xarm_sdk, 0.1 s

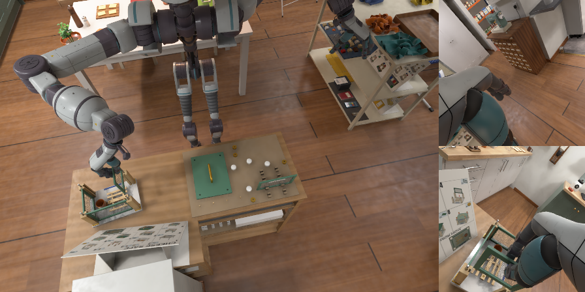R 679 -359 288, -1 3 -100, 24 -97 -4, 1, tips 21 48 153, 30 70 154, 6 69 152. L 267 739 409, 0 1 -100, -38 -92 -1, 119, tips 22 14 152, 30 -130 154, 6 -130 154. Base. Camera 1173 57 1210, -52 3 -86, 12 99 -4
right.set_servo_cartesian([678.7, -359.5, 287.9, -178.0, -0.1, 14.2])
right.set_gripper_position(10)
right.move_thumb(21.1, 47.7, 153.2)
right.move_index(29.9, 69.9, 153.8)
right.move_middle(6.1, 69.1, 152.2)
left.set_servo_cartesian([266.6, 739.4, 409.2, -179.5, 0.4, -22.3])
left.set_gripper_position(850)
left.move_thumb(21.5, 13.6, 151.9)
left.move_index(29.9, -129.6, 153.6)
left.move_middle(5.8, -130.1, 154.5)
base.move(0.0, 0.0, 0.0)

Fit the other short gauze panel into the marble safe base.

right.set_servo_cartesian([683.2, -359.1, 270.9, -177.9, 1.3, 15.2])
right.set_gripper_position(0)
right.move_thumb(22.3, 57.5, 150.3)
right.move_index(29.6, 64.1, 151.9)
right.move_middle(5.8, 65.0, 150.9)
left.set_servo_cartesian([267.1, 739.4, 409.4, -179.5, 0.4, -22.3])
